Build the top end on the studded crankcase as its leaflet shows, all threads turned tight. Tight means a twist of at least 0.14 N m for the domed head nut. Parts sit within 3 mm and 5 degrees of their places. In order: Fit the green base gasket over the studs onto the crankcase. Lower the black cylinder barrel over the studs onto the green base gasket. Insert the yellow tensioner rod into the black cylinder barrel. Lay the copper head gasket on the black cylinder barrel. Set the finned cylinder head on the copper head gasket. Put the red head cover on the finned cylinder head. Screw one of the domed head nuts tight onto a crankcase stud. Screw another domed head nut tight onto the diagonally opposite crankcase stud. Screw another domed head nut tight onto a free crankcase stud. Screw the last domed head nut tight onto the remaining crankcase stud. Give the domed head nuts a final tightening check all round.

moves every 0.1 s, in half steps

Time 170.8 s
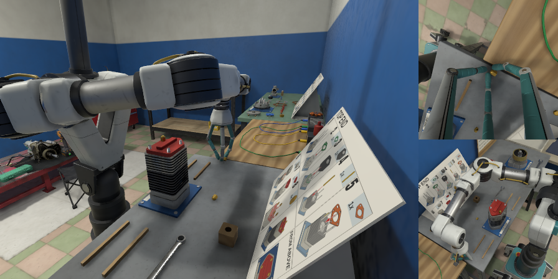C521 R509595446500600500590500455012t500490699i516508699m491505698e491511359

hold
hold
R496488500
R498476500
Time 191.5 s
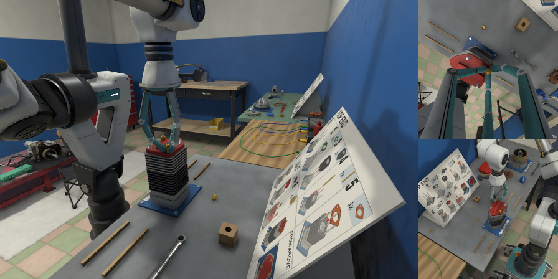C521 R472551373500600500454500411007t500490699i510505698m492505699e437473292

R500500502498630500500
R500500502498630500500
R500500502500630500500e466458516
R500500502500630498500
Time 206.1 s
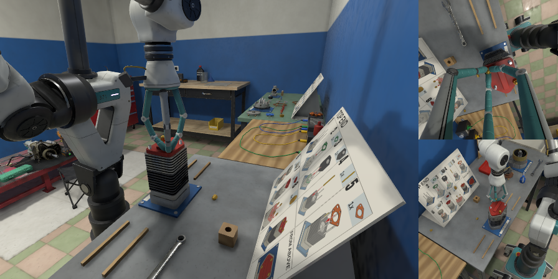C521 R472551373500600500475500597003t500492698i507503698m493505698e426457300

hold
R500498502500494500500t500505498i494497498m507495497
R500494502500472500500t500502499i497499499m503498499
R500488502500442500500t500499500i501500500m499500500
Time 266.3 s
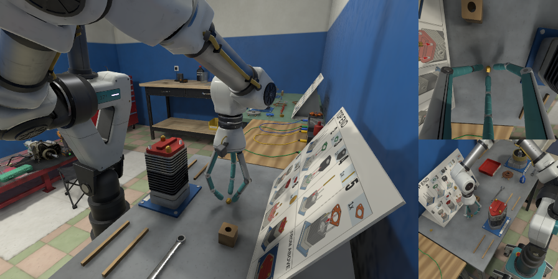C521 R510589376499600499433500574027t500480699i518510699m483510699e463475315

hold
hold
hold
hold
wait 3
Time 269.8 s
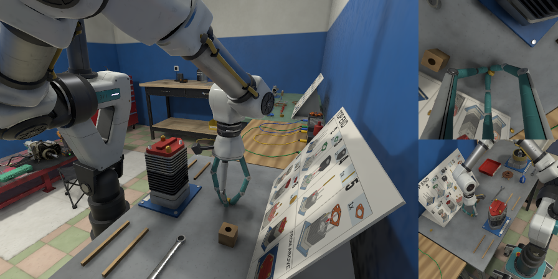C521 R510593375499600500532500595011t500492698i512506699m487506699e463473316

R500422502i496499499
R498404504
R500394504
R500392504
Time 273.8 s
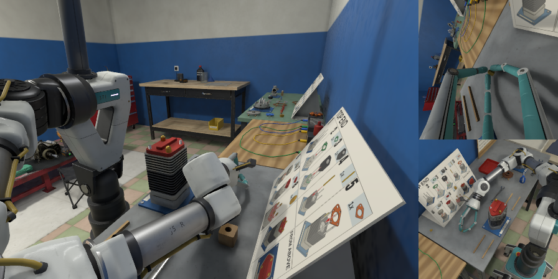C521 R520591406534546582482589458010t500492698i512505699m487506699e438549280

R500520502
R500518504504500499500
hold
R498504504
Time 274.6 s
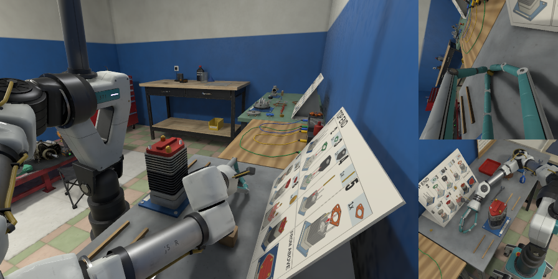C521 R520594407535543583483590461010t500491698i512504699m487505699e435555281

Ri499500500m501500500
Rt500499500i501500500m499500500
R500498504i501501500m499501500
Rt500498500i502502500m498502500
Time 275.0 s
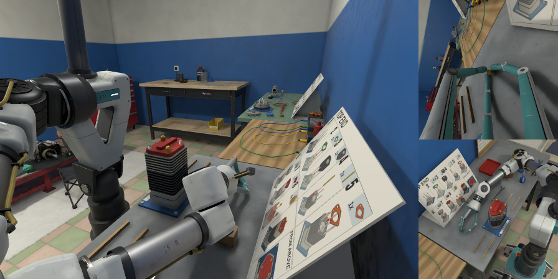C521 R520594407535543583483590461012t500490698i513504699m487505699e435555281

Rt500496500i502502500m497502500
Rt500491501i504504501m495504501
Rt500492501m497503501
Rt500494501i502504501m498503501
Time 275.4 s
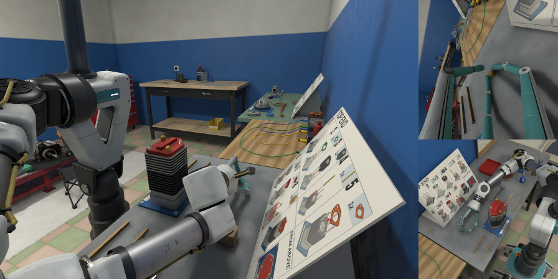C521 R520594407535543583483590461023t500482699i516507699m483507699e435555281

Rm499503501
Ri502504500m498504500
Ri502505500m498504500
R500498502i503505500m498505501
R500496502i503505501
R500494504496500501500i503505501
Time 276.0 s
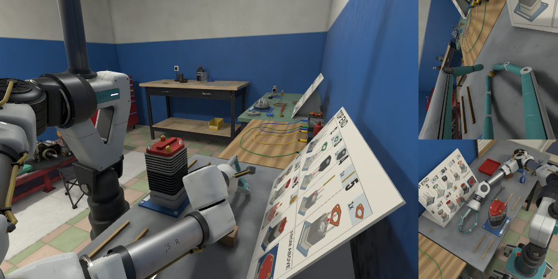C521 R521593407535543584483590461027t500480699i517509699m482510699e435555281

R499492508483500506500m499504501
R501486512466500514500i502504501
R502484514451498520500
R504482515443500523500i500501500m499500500
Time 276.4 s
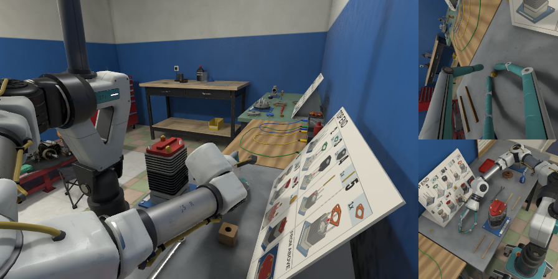C521 R520592408531558575477581446031t500480699i519513700m482513700e446537283

R504484513441500525500i499498500m500498500
R505488511439502525500i498497499m501497499e596354588
R505494511439500525500i498497500e592372608
R505498511439500525500
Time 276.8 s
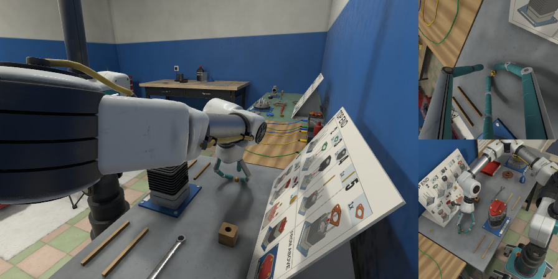C521 R521593408520586548467552421028t500480699i518511699m482511699e465510298

R503500510439500525500
R503504510439500525500
R501504510445500523500
R501506510453500518500
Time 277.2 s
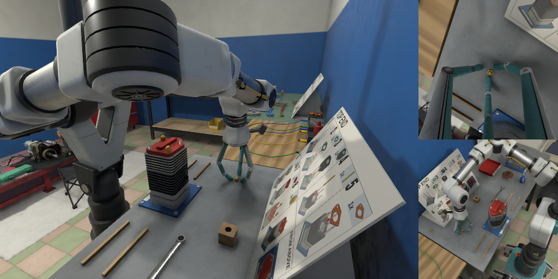C521 R521594407505599513462514409027t500480699i517509699m482510699e478496322

R499504506470500512500
Ri501502500
R498500500496500501500i501503500
hold
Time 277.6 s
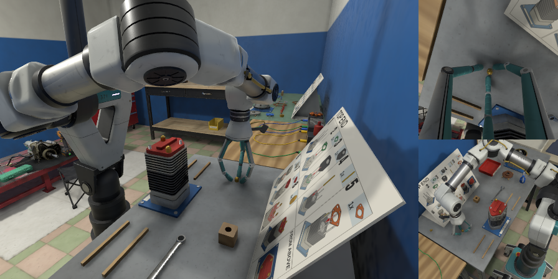C521 R520595406499600499461499408028t500480699i518510699m483510699e482494332

Ri500501500
Ri500499500
hold
hold
R496500500500506500500t500505500i496498500m504498500
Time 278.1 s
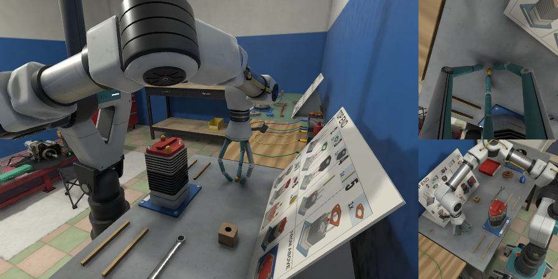C521 R520595406499600500461499408028t500480699i518510699m483510699e481494332

R497500496500510500500
R497500496500510500500
Rt500505500i496498500m503498500
Rm503498500
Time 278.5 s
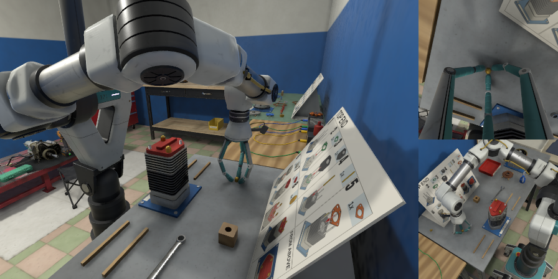C521 R520595406499600500457500410018t500485699i514508699m487508699e481494331

Rt500504500i496498500m503498500
Rt500504500i497498500m504498500
Ri497498500
Rt500501500i500500501m500499500
R500498502t500504498i495497498m505497498
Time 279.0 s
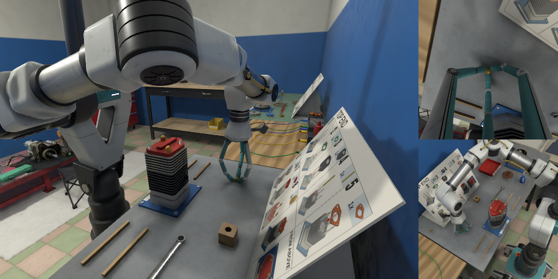C521 R520595406499600500456500410011t500489700i511506700m490506700e481494331

R500486502t500508497i489494496m510494496
R498472502
R498458502i490494496
R494454501500496500500
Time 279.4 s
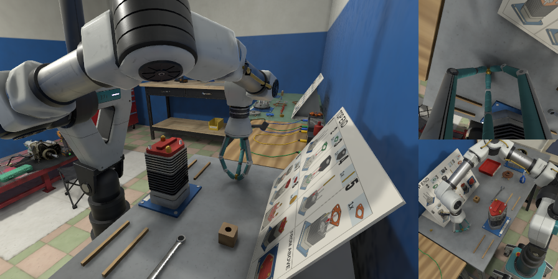C521 R520591405499600500456500410009t500490699i510506699m490506699e480492330

R492454501500480500500t500506498
R486452498500460500500
R479442493500436500500e484478484
R471430490500420500500e479476475
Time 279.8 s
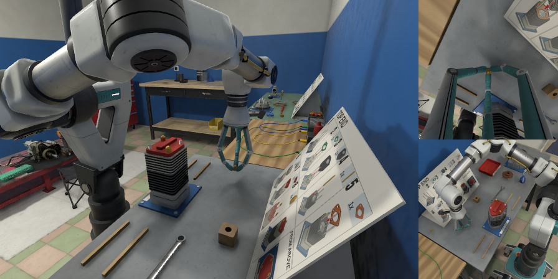C521 R518582405499600500477500403009t500490699i509506699m490506699e478488328

R469422488500410500500
R465420488500406502500
R467422486500406502500
R465424488500406502500
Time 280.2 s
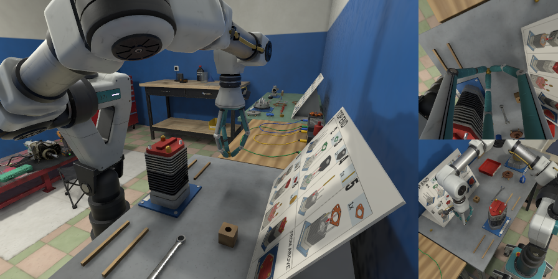C521 R512568402499600500534500406009t500490699i509506699m490506699e474485322

R462426485500406500500
R456426483500404502500e477488471
R450430480500404502500
R448432480500404502500
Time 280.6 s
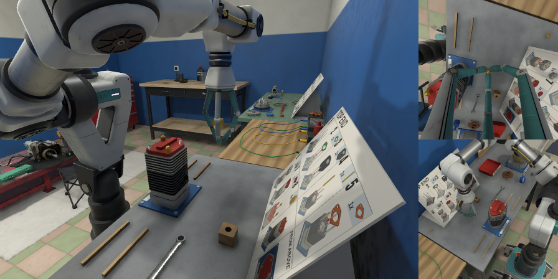C521 R504554398499600500582500442009t500490699i509506699m490506699e469483317

R448440480500406500500
R446448479500406500500
R438460476500406502500e480510465
R429472471500406502500e475514457
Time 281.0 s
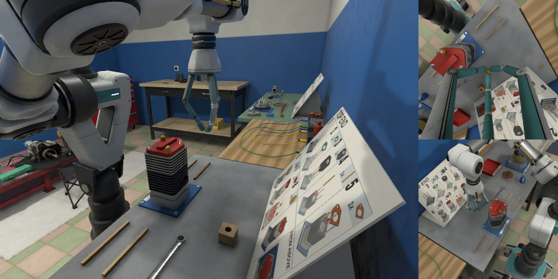C521 R496546394500600500600500491009t500490699i509506699m490506699e466484311

R423484468500406502500
R425492469500410502500
R441502475498426502500
R460508483498448502500
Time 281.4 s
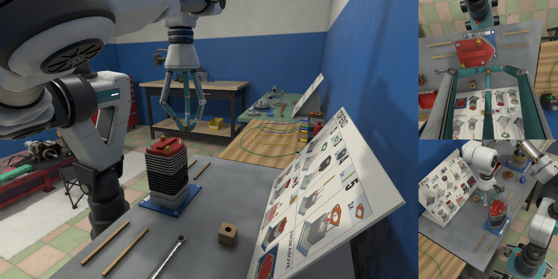C521 R481543387500600500585500552009t500490699i509506699m490506699e462488303

R479508493500472502500
hold
Rm510495496
hold
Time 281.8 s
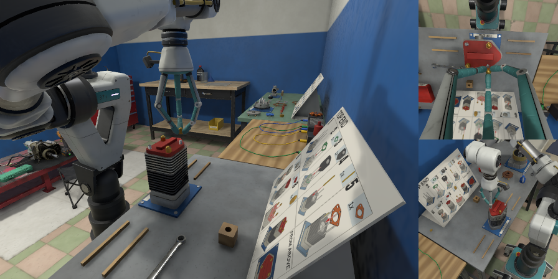C521 R479544386499600500578501562009t500490699i509506699m490506699e462490302

hold
hold
hold
R496510503e495504491
R496520501e495508491
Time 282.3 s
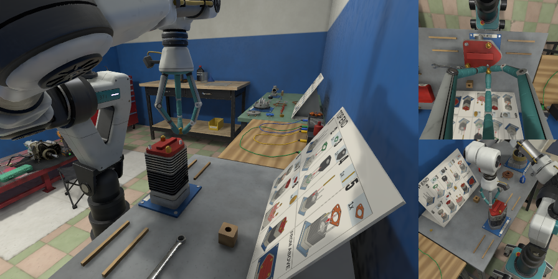C521 R479544386499600500578501562008t500490699i510506699m490506699e462490302

R496522501
R496518501
R498514504
R498512504
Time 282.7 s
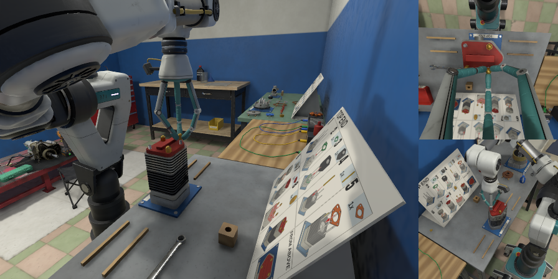C521 R478549386499600500578501562008t500490699i510506699m490506699e462492301

R500510504
R500510502
hold
hold
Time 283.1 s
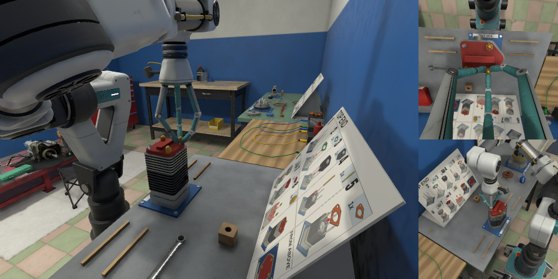C521 R478551386499600500579501562008t500490699i510505699m491506699e462493301

R498500504
hold
hold
R498500504498528498500t500510496i486493494m515493494
R498500504498558498500t500511496i484492493m516492493
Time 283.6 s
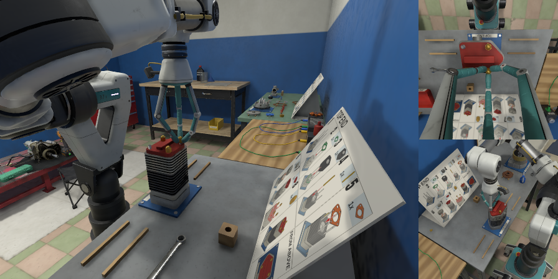C521 R478551386499600499584501554008t500490699i509505699m491506699e462492301

R498500504498592500500m516491493e479468493
R500500504500614500500t500511496m516490493
R500500502500626500500i484491493
R500500502500630498500e470460496
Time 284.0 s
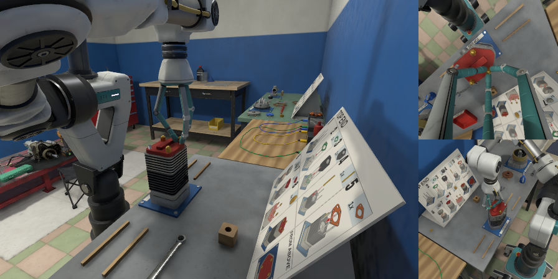C521 R478551386499600500600501497008t500490699i509505699m491506699e459486301

R500500502498630498500
R500500504498632500500e469452502
R500500502500632500500
R500500502500632500500e465454504
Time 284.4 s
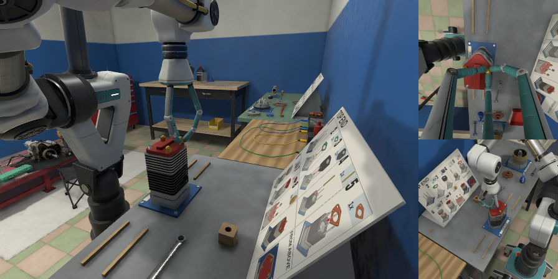C521 R478551386499600500557500418008t500490699i510505699m491505698e454477302

R498500502498630498500
R498500502498630498500i483493493
R498500502498632498500e467454510
R500500502500632500500
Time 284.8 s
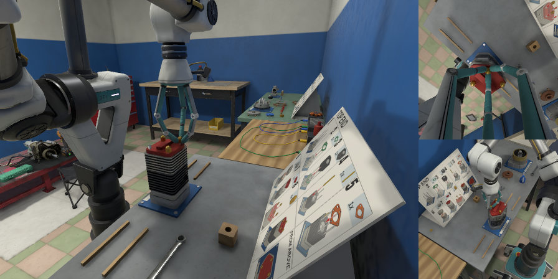C521 R478551386500600499478499403008t500490699i509505698m491505698e448468304

R500500502500632500500e464450518
R500500502498630500500
R498500502498630500500e461448525
R498498504498632498500
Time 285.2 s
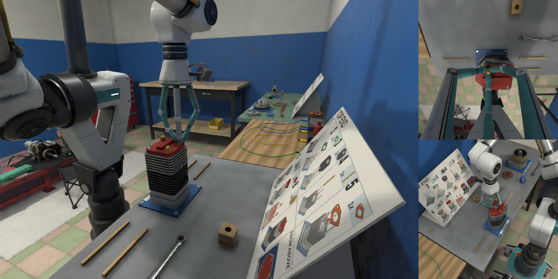C521 R478551386499600499413499451004t500492698i507504698m493504698e442459308

R498498504498632498500t500511496i487492494m513492494e458448531
R498498502498632498500e467462524
R500498502498630500500i486492494e485484510
R500500502500630500500i485493494e494496501
